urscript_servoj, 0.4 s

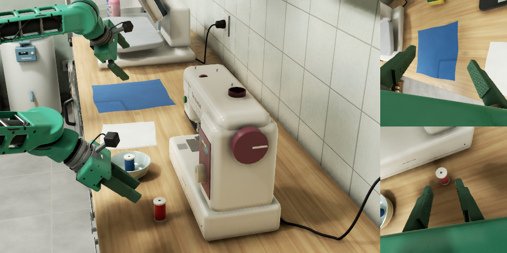R joints -48 -52 7 112 111 57 68, 264 -161 79, 75 -7 -66, -9 -100 0, 43. L joints 15 -48 16 124 -9 -64 172, 313 410 191, 49 51 -71, -15 -76 -64, 104. Torso joints 573. Camera 152 -1121 689, 21 88 -43, 97 -23 0
servoj([-0.8363, -0.8995, 0.1305, 1.9615, 1.9459, 0.9890, 1.1869]) # right
rq_move(150) # right
servoj([0.2573, -0.8435, 0.2789, 2.1608, -0.1654, -1.1127, 2.9994]) # left
rq_move(0) # left
set_torso([0.573])

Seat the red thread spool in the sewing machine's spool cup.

servoj([-0.6512, -0.7743, 0.1205, 1.8218, 2.0138, 0.8088, 1.1198]) # right
rq_move(127) # right
servoj([0.2564, -0.8438, 0.2787, 2.1609, -0.1660, -1.1130, 3.0007]) # left
